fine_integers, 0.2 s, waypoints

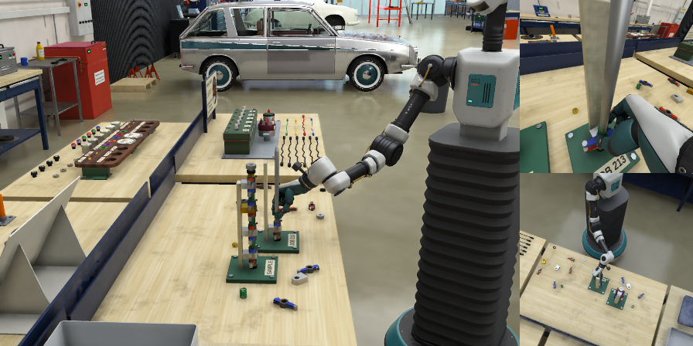R 545 -512 857, 48 -13 -86, -26 -96 0, 8, tips 15 29 125, 16 59 126, 6 44 67, -10 41 60, -22 40 54. Base. Camera 1952 453 1587, -76 -56 -32, -59 81 -1
54486,-51162,85692,29411,-3948,7927,833,1523,2855,12486,1578,5948,12621,629,4428,6726,-967,4106,6007,-2179,4003,5440,0,0,0

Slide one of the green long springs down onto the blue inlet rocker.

54530,-51173,84634,29407,-3955,7927,0,1571,3538,12360,1660,5333,12457,624,4419,6702,-971,4119,6003,-2139,4026,5501,-5,6,-2
